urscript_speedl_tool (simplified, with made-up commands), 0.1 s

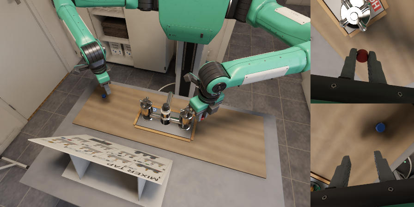R -263 622 560, 0 100 0, -47 0 88, 41. L 153 571 356, 0 100 0, 88 0 48, 20. Base. Camera 730, -4 80 59, 100 4 0

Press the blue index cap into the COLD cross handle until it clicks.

right: speedl(in_tool([0.083, 0.118, 0.107, 0.00, 0.00, 0.00]), a=5)
right: rq_move(159)
left: speedl(in_tool([0.144, -0.056, -0.060, 0.00, 0.00, 0.00]), a=5)
left: rq_move(252)
set_base([0.000, 0.000, 0.00])
